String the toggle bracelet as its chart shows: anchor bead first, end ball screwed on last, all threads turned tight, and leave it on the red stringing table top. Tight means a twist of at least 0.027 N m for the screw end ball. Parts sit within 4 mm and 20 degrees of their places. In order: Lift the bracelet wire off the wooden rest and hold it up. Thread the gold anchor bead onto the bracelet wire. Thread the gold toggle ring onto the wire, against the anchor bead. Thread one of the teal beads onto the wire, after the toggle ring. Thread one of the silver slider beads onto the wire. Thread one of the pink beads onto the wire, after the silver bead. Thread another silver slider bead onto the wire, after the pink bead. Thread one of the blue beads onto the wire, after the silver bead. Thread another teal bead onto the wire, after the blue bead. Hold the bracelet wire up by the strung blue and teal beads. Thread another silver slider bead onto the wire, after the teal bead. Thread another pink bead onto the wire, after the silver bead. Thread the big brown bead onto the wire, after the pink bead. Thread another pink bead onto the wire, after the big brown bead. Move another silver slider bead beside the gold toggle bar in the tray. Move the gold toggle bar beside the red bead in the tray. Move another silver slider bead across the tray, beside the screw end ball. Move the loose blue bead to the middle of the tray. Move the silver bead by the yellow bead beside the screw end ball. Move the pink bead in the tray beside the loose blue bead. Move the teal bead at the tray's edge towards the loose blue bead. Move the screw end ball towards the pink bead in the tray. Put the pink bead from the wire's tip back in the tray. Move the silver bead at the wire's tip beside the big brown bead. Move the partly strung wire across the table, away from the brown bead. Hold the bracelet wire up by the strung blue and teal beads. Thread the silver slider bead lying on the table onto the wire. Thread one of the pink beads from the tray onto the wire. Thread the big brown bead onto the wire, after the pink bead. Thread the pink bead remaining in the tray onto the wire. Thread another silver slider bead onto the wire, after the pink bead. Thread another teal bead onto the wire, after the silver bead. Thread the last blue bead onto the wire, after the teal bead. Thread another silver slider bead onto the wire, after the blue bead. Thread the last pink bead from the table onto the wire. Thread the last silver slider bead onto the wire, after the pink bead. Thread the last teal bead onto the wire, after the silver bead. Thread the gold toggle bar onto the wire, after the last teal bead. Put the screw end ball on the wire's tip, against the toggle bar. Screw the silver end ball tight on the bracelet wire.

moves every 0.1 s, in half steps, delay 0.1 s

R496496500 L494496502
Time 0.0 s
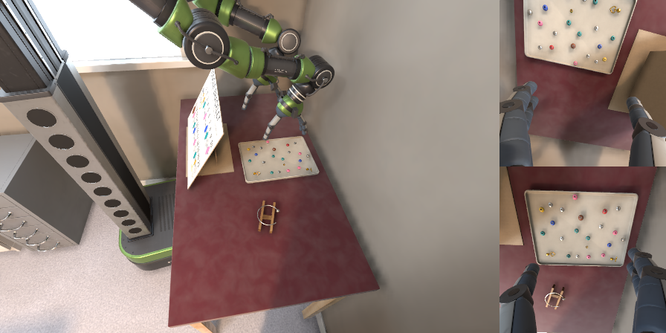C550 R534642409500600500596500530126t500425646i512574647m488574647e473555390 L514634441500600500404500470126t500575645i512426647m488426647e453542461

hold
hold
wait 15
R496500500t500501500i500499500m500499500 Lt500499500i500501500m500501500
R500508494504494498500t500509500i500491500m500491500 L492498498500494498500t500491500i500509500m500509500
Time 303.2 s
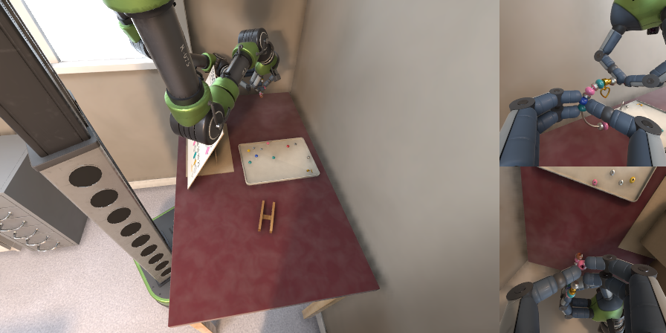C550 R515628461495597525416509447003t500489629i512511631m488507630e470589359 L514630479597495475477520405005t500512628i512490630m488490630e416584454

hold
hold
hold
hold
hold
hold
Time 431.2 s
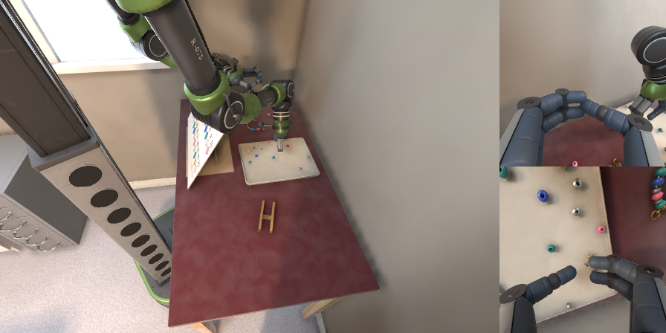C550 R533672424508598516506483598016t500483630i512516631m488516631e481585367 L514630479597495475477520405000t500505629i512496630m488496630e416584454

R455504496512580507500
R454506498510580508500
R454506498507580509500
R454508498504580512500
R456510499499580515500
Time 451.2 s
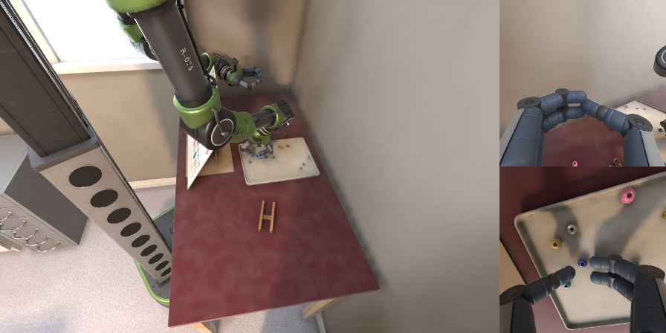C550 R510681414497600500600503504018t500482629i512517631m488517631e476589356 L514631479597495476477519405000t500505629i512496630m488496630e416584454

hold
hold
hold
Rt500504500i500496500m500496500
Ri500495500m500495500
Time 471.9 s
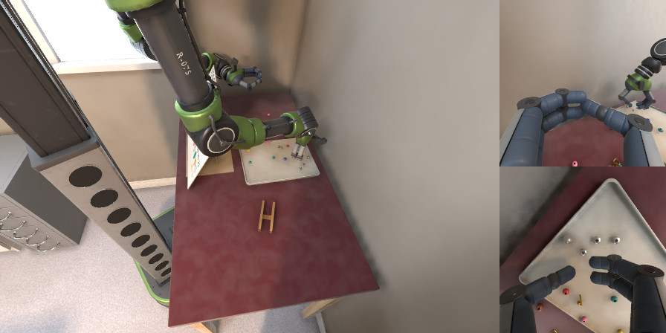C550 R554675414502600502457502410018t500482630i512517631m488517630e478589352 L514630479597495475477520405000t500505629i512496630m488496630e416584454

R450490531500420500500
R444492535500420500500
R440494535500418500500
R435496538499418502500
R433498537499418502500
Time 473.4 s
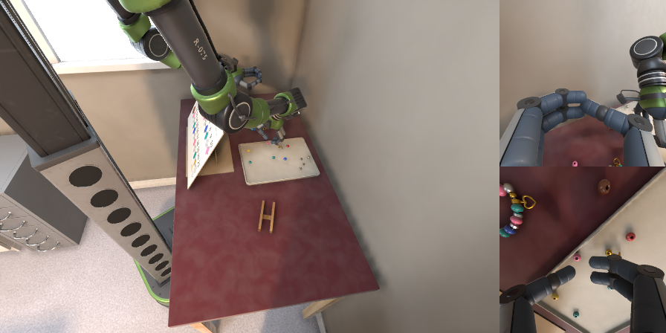C550 R524675432500600500591500459018t500482630i512517631m488517630e486584367 L514630479597495476477519405000t500505629i512496630m488496630e416584454

R493504502500466500500
hold
hold
hold
hold
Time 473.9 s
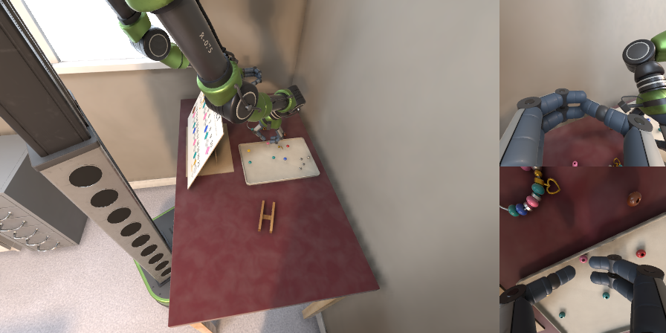C550 R522676433500600500598500482018t500482630i512517631m488517630e489582372 L514630479597495475477519405000t500505629i512496630m488496630e416584454

hold
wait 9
R500510496499500502500
R500520494500500506500
R502528494
R502526494
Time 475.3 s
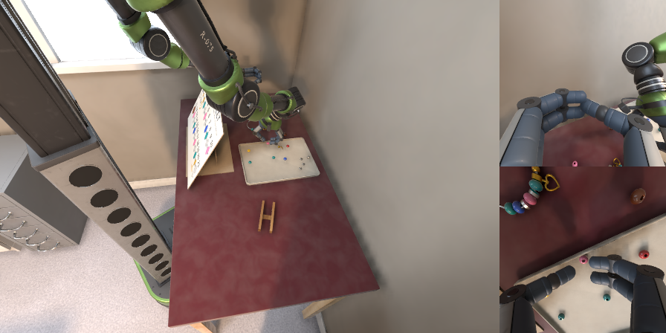C550 R522678433498600500598502482018t500482630i512517631m488517630e490581372 L514630479597495475477520405000t500505629i512496630m488496630e416584454

R500522496
R499516497
hold
R499504497
hold
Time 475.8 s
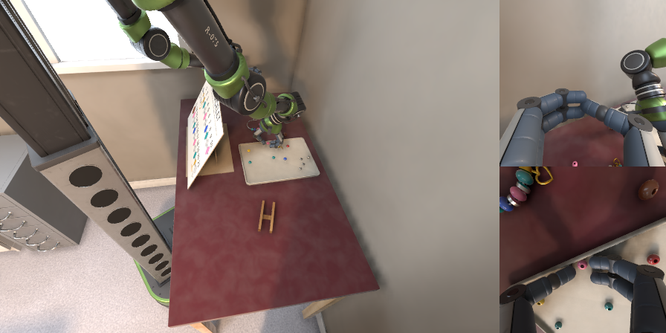C550 R523682433497600500598503482017t500482629i512517631m488517630e494578376 L514630479597495475477520405000t500505629i512496630m488496630e416584454

Rt500504500i500496500m500496500
Ri500495500m500495500
Rt500505500i500495500
Rt500504501i500495500m500495500
Rt500504501i500495500m500495500
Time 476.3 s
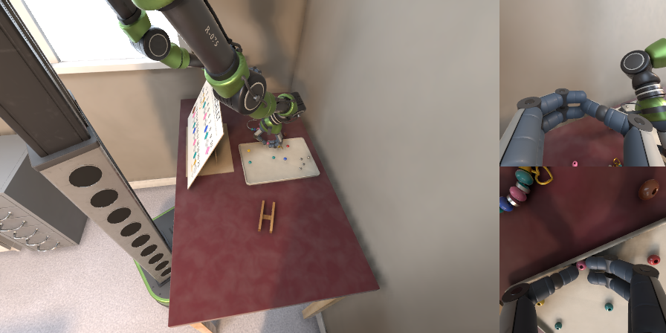C550 R523682433497600500598503482008t500487629i512512631m488513630e494578376 L514631479597495475477519405000t500505629i512496630m488496630e416584454

Rt500499501i500500499m500495500
Ri500501499m500495500
R499502497m500495500
Rt500502499i500497499m500500499
Rt500504499i500495499m500500499
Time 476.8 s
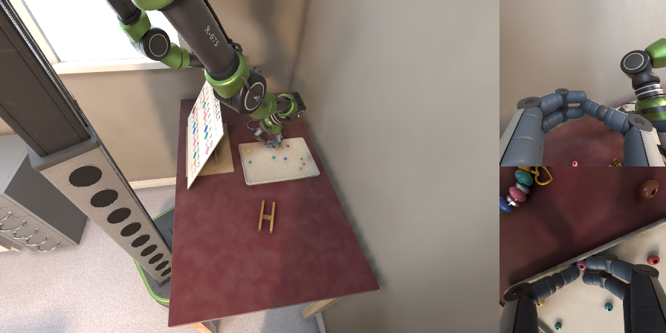C550 R523682433497600500598503482004t500487629i512512630m488506631e494578376 L514631479597495475477519405000t500505629i512496630m488496630e416584454

hold
hold
hold
R499494497
R499488497
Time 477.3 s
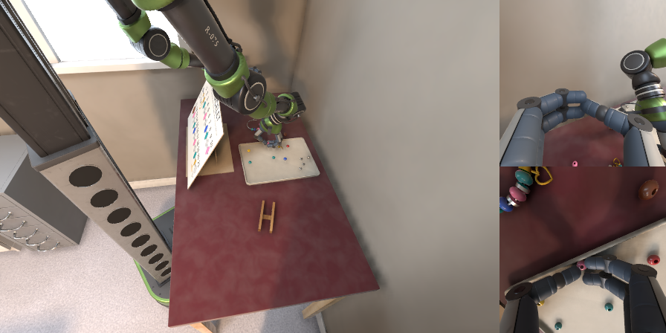C550 R523682433497600500598503482002t500489629i512511631m488506630e494578376 L514630479597495475477520405000t500505629i512496630m488496630e416584454

R499480497
R498472499
R498464499
R496460499
R499468497
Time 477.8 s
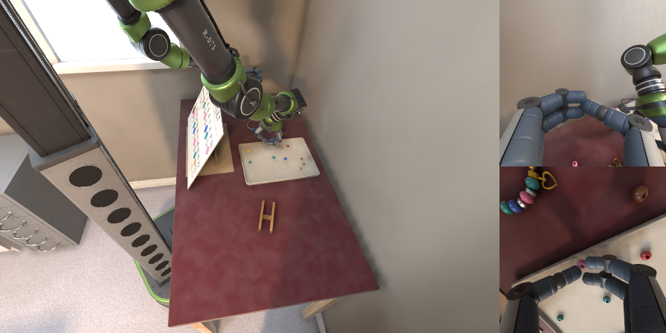C550 R523679433497600500598503482002t500490629i512511631m488506630e492580374 L514630479597495475477520405000t500505629i512496630m488496630e416584454

hold
hold
R499496497
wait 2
Ri500495497
hold
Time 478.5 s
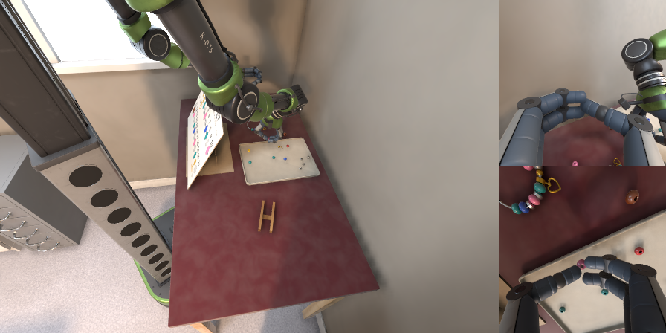C550 R523675433497600500598503482002t500490629i512511631m488506630e490582371 L514630479597495475477520405000t500505629i512496630m488496630e416584454

hold
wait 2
R501496498502508501500
R501494496502518501500
R505490491502530501500
R509488486500542500500
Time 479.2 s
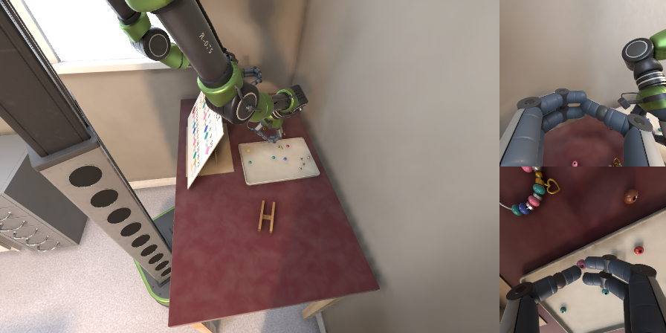C550 R523675433497600500598503479002t500490629i512511631m488506630e489582371 L514631479597495475477519405000t500505629i512496630m488496630e416584454

R517488483500548500500
R524490477500552500500
R531494473501552498500
R535496468501552498500
R539498463501552498500
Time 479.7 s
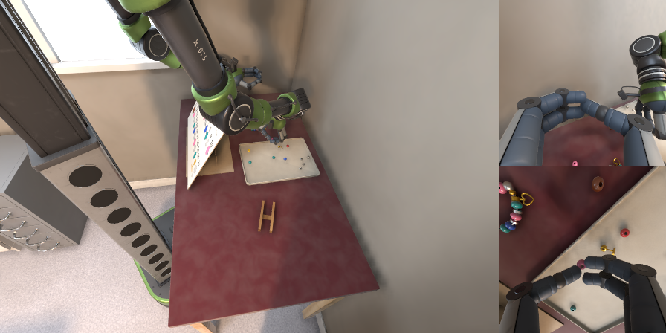C550 R526673430497600501587503451002t500490629i512511631m488506630e486585364 L514630479597495475477520405000t500505629i512496630m488496630e416584454

R541500460502552501500
R543502458502552501500
R546504457502552501500
R548504458501552498500
R546506457501552498500
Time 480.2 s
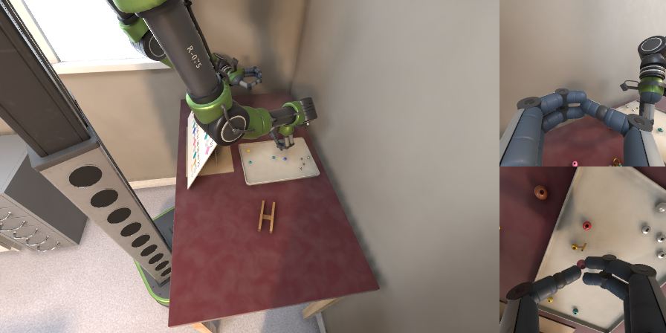C550 R534673423497600503566504425002t500490629i512511631m488506630e484587358 L514630479597495475477520405000t500505629i512496630m488496630e416584454

R545508459501552498500
R542510460500554500500
R539512463500552500500
R536514466500552500500
R529514472501552498500
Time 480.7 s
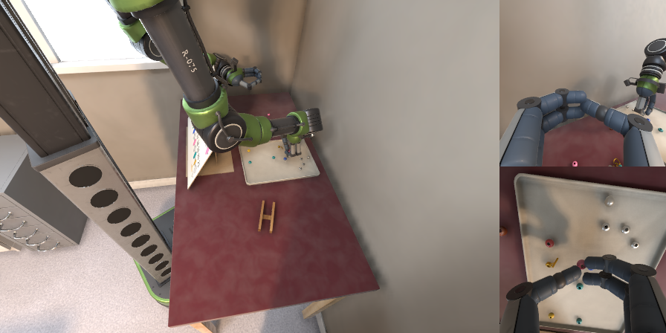C550 R543675415498600504536504407002t500490629i512511631m488506630e482588353 L514630479597495475477520405000t500505629i512496630m488496630e416584454

R524516477501552498500
R517516483501550498500
R511518487500544500500
R505520493500532500500
R501522496
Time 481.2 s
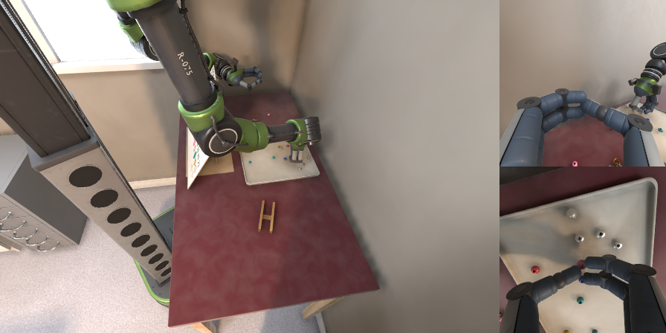C550 R548678411500600504503504400002t500490629i512511631m488506630e480589351 L514630479597495475477520405000t500505629i512496630m488496630e416584454

R501520498
R500516500t500501500i500496498
Ri500499499
Rt500499500i500501500m500501500
Rt500498500i500502500m500503500
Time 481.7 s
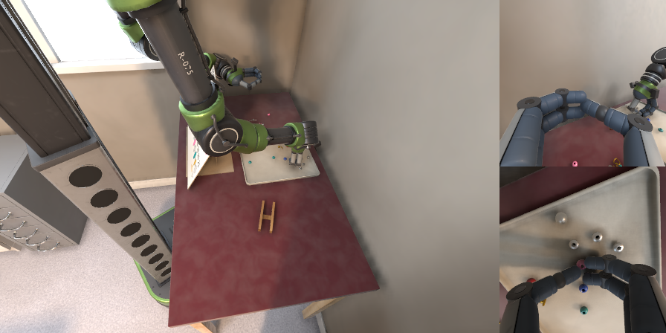C550 R548682411500600504495504400002t500489629i512511631m488506630e481589351 L514630479597495475477520405000t500505629i512496630m488496630e416584454

Rt500496499i500504500m500504500
Rt500495500i500505500m500505500
Rt500493500i500507500m500508500
Rt500496501m500507501
Ri500505501
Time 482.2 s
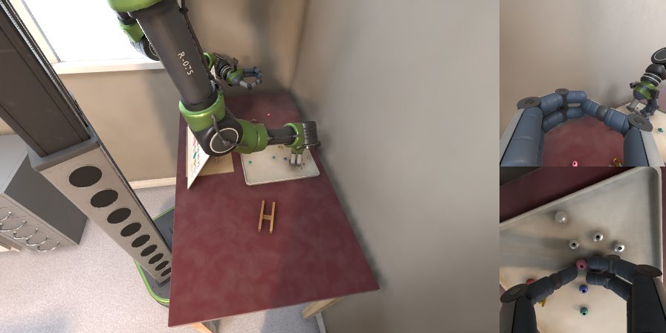C550 R548682411500600504495504400013t500484629i512516630m488512630e481589351 L514630479597495475477520405000t500505629i512496630m488496630e416584454

Ri500503500
R499498497
R499492497i500501500m500501500
R499482497i500499500
R498470499i500497500
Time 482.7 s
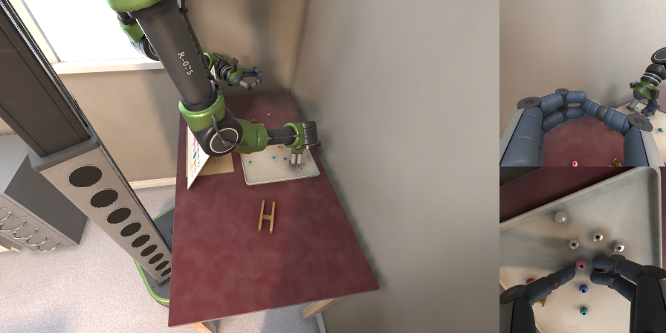C550 R548682411500600504495504400019t500482629i512520630m488516631e480589351 L514630479597495475477520405000t500505629i512496630m488496630e416584454

R498460499
R498466499
hold
hold
hold
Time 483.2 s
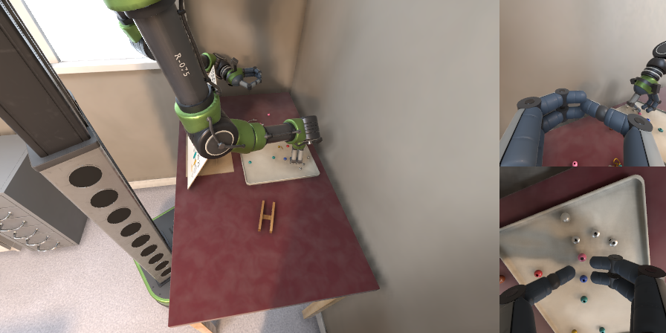C550 R548676411500600504495504400018t500482630i512517630m488517631e478589350 L514630479597495475477520405000t500505629i512496630m488496630e416584454

hold
hold
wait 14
R492492497500488500500
R480484497498472499500
R449480494498452499500
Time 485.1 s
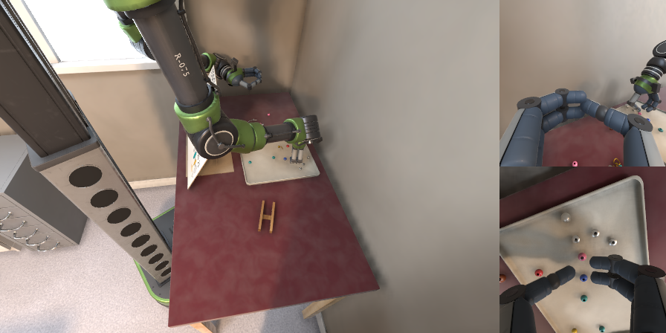C550 R548676411500600504496504400018t500482630i512517630m488517631e478589350 L514630479597495475477520405000t500505629i512496630m488496630e416584454

R415478492497438497500
R383482489496430499500
R363488485496430499500
R352494484498430499500
R351502483498430499500
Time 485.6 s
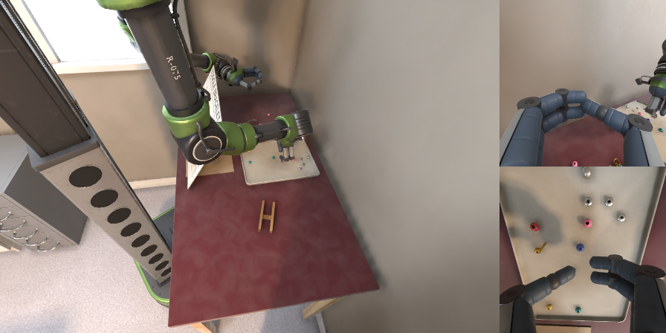C550 R533673409501600502533502406018t500482630i512517630m488517631e470590346 L514630479597495475477520405000t500505629i512496630m488496630e416584454

R357510483497428501500
R371518486497426501500
R404522488497434501500
R439520492497448501500
R470514495499466502500
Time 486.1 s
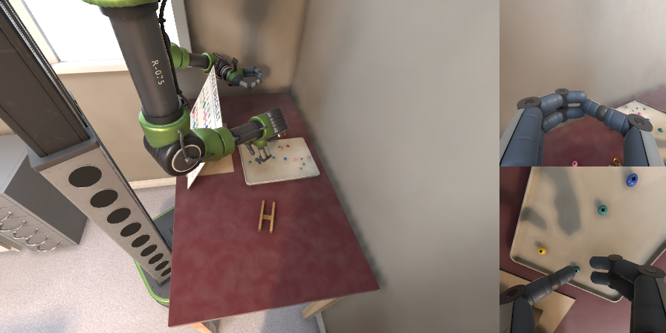C550 R507675407501600500572500431018t500482630i512517630m488517631e460591338 L514630479597495475477520405000t500505629i512496630m488496630e416584454

hold
hold
R498500499500498500500
hold
hold
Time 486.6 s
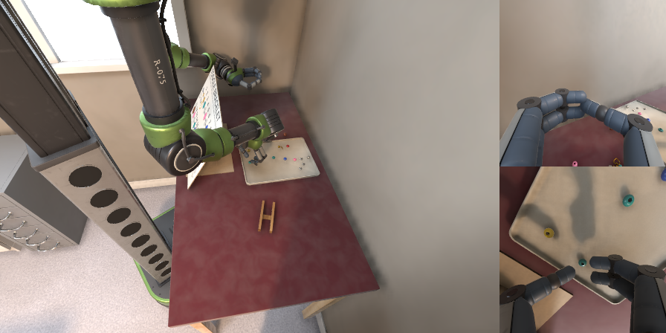C550 R503676406500600500582500442018t500482630i512517630m488517631e460591339 L514630479597495475477520405000t500505629i512496630m488496630e416584454

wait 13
R500510500503500503500
R499520502504500506500
R501528503
R500528500
R500524500
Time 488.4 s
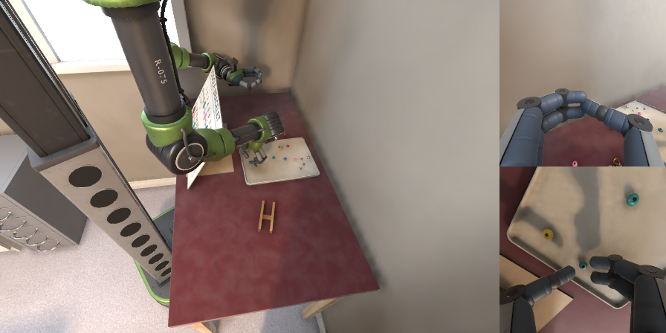C550 R503679407498600501582502442018t500482630i512517630m488517631e461591340 L514630479597495475477520405000t500505629i512496630m488496630e416584454

R498518499
hold
hold
hold
Rt500504500i500496500m500496500
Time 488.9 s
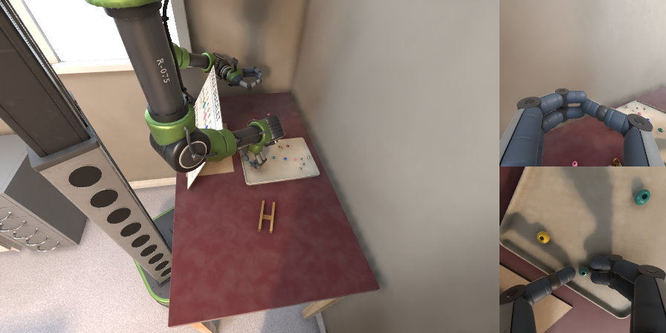C550 R503682407498600502582503442018t500482629i512517630m488517631e463591341 L514630479597495475477520405000t500505629i512496630m488496630e416584454

Ri500495500m500495500
Rt500504500
Rt500504501i500495500m500495500
Rt500504501i500495500m500495500
Rt500504501i500495500m500495500
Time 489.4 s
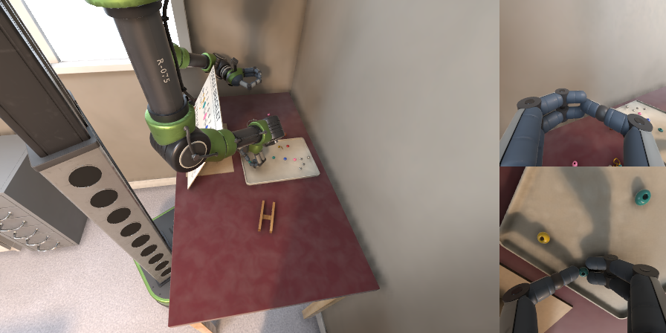C550 R504682407498600502582503442007t500487629i512512630m488512631e463591341 L514630479597495475477520405000t500505629i512496630m488496630e416584454

Rt500499500i500495500m500501500
Ri500495500m500501499
Rt500502499i500500499m500498498
Rt500504499i500500499m500496499
hold
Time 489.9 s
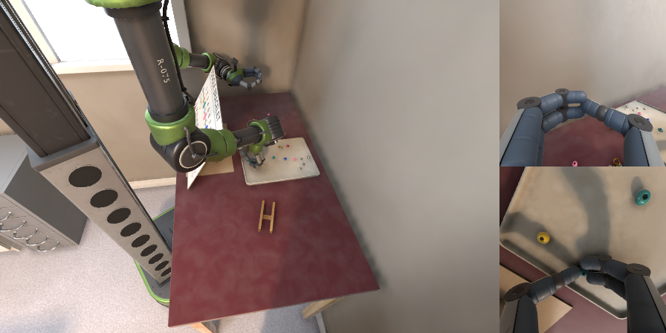C550 R504682407498600502582503442004t500488629i512506630m488511630e463591341 L514630479597495475477519405000t500505629i512496630m488496630e416584454

Rm500496499
hold
R499496497
R499490497
R499480497
R499472497
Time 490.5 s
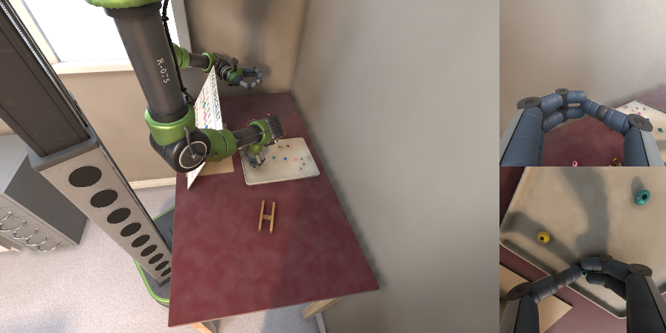C550 R503682407498600502582503442002t500490629i512507630m488511631e463591341 L514630479597495475477519405000t500505629i512496630m488496630e416584454

R499464497
R498462499
R498470499
R498482499
hold
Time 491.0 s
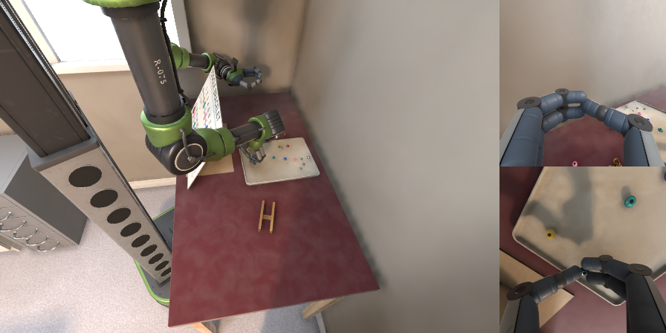C550 R503676407498600502582503442002t500490629i512507630m488511631e461591339 L514630479597495475477520405000t500505629i512496630m488496630e416584454

Rm500495497
hold
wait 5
R503498497
R518490492500496500500
R540484485500494500500
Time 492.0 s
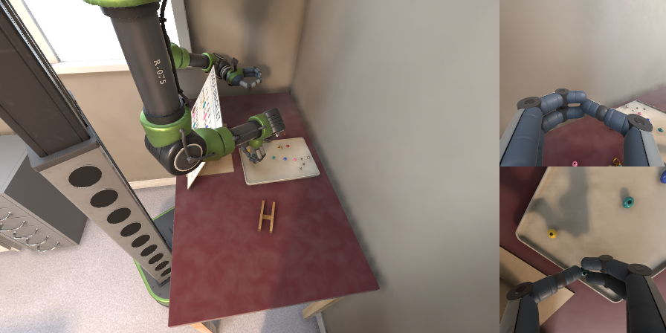C550 R504675407498600502582503442002t500490629i512507630m488511631e461591339 L514630479597495475477520405000t500505629i512496630m488496630e416584454

R571484475500490500500
R600492467500490500500
R620502459500488500500
R627512457500488500500
R617526460500488500500
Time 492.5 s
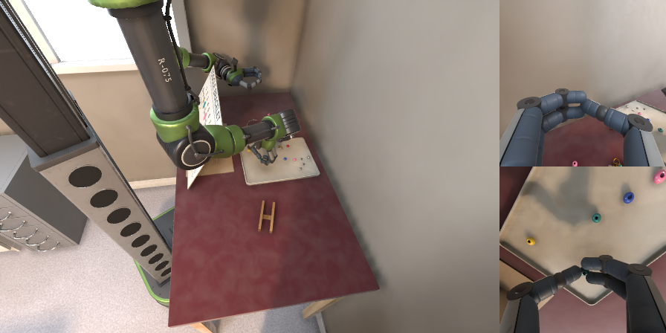C550 R517673402497600502585503447002t500490629i512507630m488511631e467591344 L514630479597495475477520405000t500505629i512496630m488496630e416584454

R598536466500488500500
R567538476500490500500
R535534485
R514524492
R503518497t500501500m500496498
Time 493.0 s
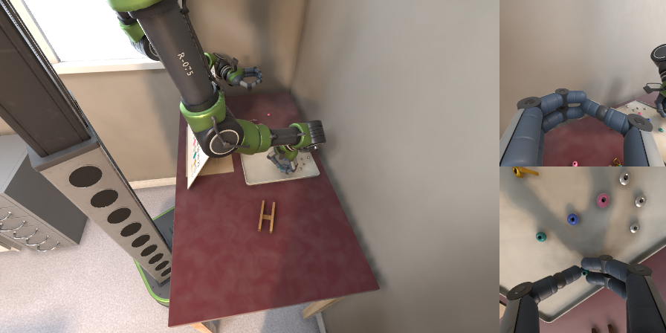C550 R535679397497600502588504453002t500490629i512507630m488511631e482588351 L514631479597495476477520405000t500505629i512496630m488496630e416584454

Rm500499499
Rt500499500i500501500m500501500
Rt500498500i500503500m500502500
R498500499t500496500i500504500m500503500
Rt500495500i500505500m500505500
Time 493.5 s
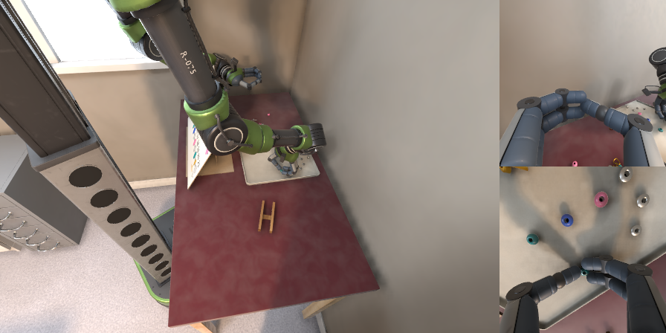C550 R535682396497600502588504453004t500489629i512507630m488512631e484588352 L514630479597495475477520405000t500505629i512496630m488496630e416584454

Rt500494500i500508501m500506500
Rt500496500m500504500
hold
Rm500501499
hold
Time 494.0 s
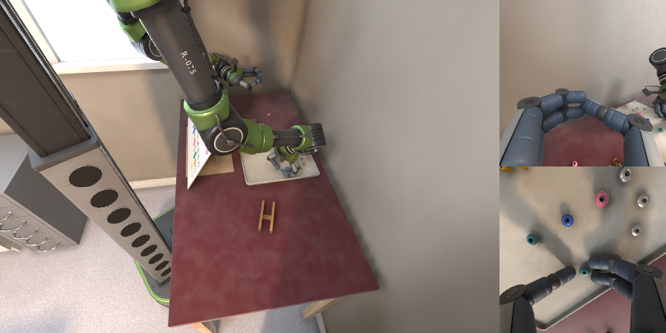C550 R535682396497600502588504453017t500482629i512516631m488517631e484588352 L514630479597495475477520405000t500505629i512496630m488496630e416584454

R498492499m500499500
R498482499m500499500
R498468499
R498460499
R499466497
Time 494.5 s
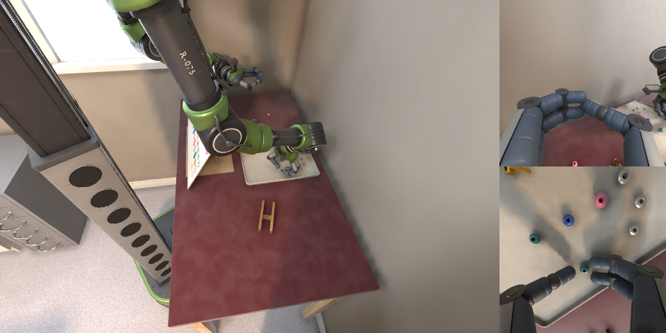C550 R535680396497600502588504453018t500482629i512517631m488517630e483588351 L514630479597495475477520405000t500505629i512496630m488496630e416584454

hold
hold
hold
R498498499
hold
hold
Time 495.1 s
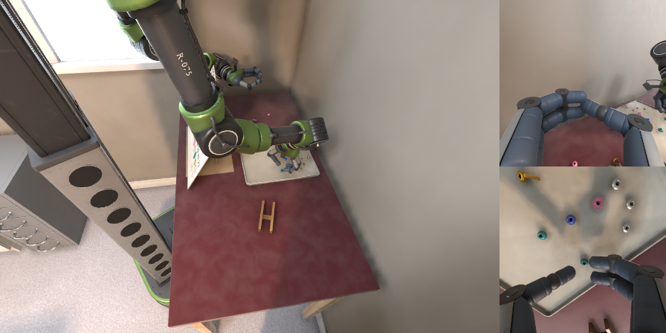C550 R535676396497600502588504453018t500482629i512517631m488517630e481589350 L514630479597495475477520405000t500505629i512496630m488496630e416584454

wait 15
R498496499501490492500
R500492500502478484500
R501488503503460474500
R507484505504446467500
R510484508504436465500
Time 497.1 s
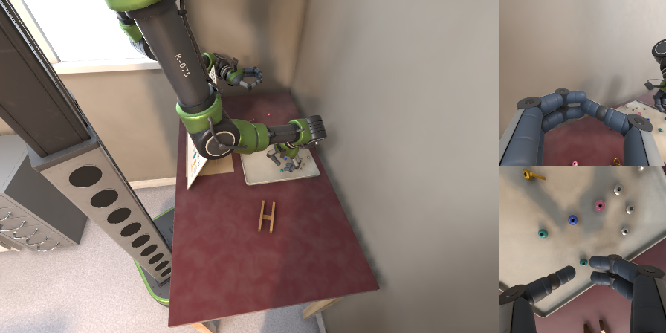C550 R535675396503600503592498461018t500482629i512517631m488517630e478589349 L514630479597495475477520405000t500505629i512496630m488496630e416584454

R517484511502430465500
R522484515502426467500
R528486517501426468500
R532488518500424472500
R535490520498424476500
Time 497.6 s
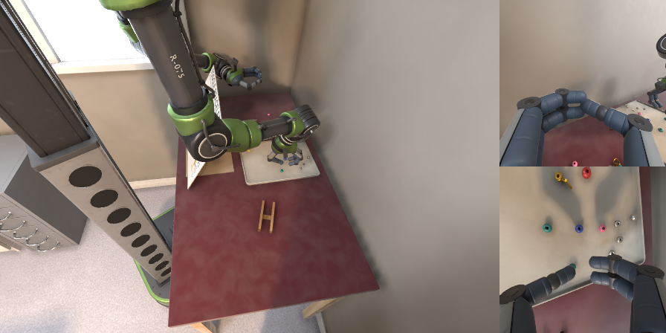C550 R539672399522597511597477504018t500482629i512517631m488517630e474590348 L514630479597495475477520405000t500505629i512496630m488496630e416584454

R539490521496422477500
R541490522494422481500
R540492523492422482500
R542492524491422484500
R542494524490422488500
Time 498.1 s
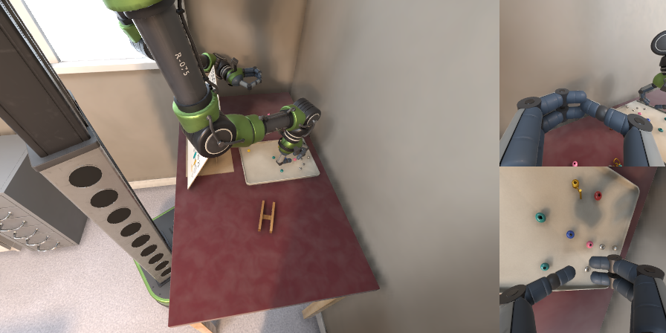C550 R547671403528593522578465551018t500482629i512517631m488517630e477589351 L514630479597495475477520405000t500505629i512496630m488496630e416584454

R543494522487422489500
R541494522484422492500
R540494523484422492500
R538496523481422495500
R537498522480422497500
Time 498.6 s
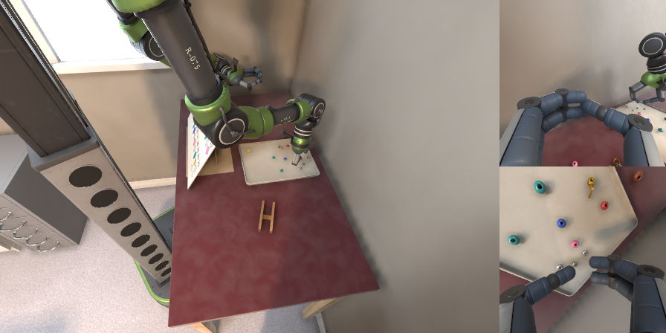C550 R555670408521594528540466585018t500482629i512517631m488517630e484587357 L514630479597495476477520405000t500505629i512496630m488496630e416584454

R535498520477424498500
R532498518475424499500
R528500517472426500500
R522500515470426502500
R519502513469426503500
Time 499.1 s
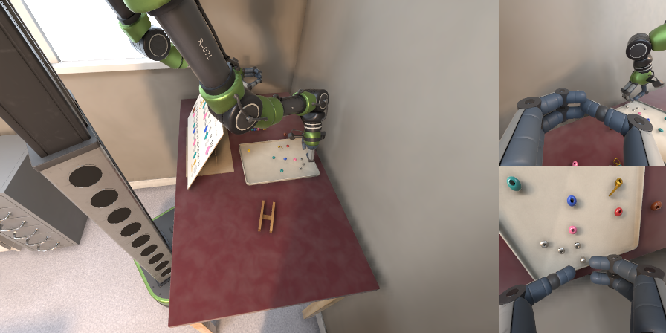C550 R561670412510597523497478597018t500482629i512517631m488517630e492583365 L514630479597495476477520405000t500505629i512496630m488496630e416584454

R514502509467430503500
R510502508471440504500
R505502504475454504500
R501500503484470503500
hold
